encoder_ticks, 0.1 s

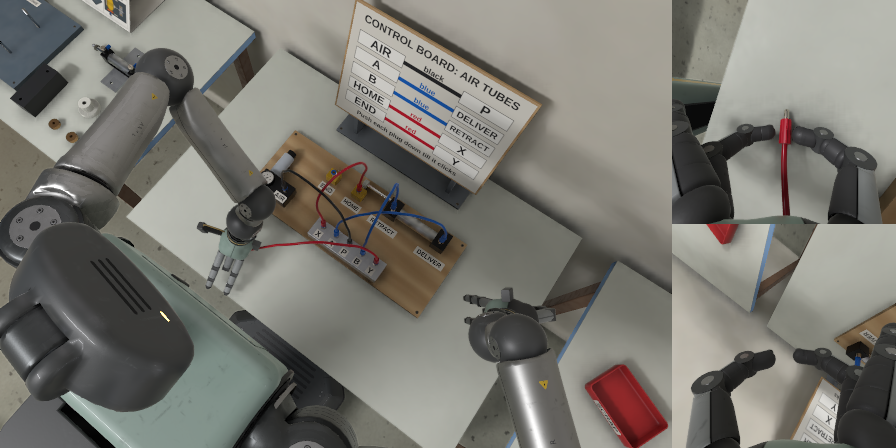R joints 96 81 -101 133 -76 -37 12, 483 -418 244, 52 -24 -82, -45 74 -50, 18, tips 0 -18 129, 23 102 130, 0 17 131, -23 101 131. L joints 81 23 -130 121 -67 -15 26, 247 193 12, -23 22 -95, 93 35 -14, 17, tips 0 18 129, 23 -103 129, 0 -17 131, -23 -102 129. Torso joints 876. Base. Camera 177 -206 1182, 23 19 -95, 60 -80 -1
3145,2971,897,3560,1185,1631,2184,18,0,-18,129,23,102,130,0,17,131,-23,101,131,2966,2314,570,3426,1281,1882,2339,17,0,18,129,23,-103,129,0,-17,131,-23,-102,129,876,0,0,2048

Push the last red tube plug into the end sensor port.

3145,2971,897,3560,1185,1631,2184,18,0,-18,129,23,101,130,0,18,131,-23,103,129,2966,2314,570,3427,1281,1882,2340,8,0,13,129,23,-104,129,0,-12,131,-23,-102,130,876,0,0,2048
